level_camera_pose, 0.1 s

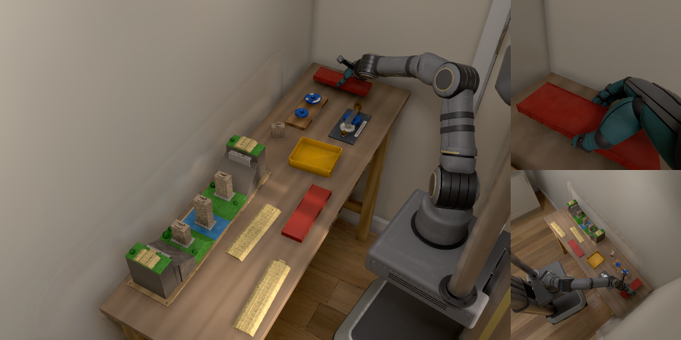R 278 1049 1470, -48 83 26, 48 0 88, 53, tips 13 7 105, 17 72 105, 3 73 105. Base. Camera 1095, -1 71 70, 100 2 0
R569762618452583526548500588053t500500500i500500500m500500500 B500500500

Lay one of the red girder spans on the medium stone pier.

R569761617452583526548500588038t500513499i500492500m500494500
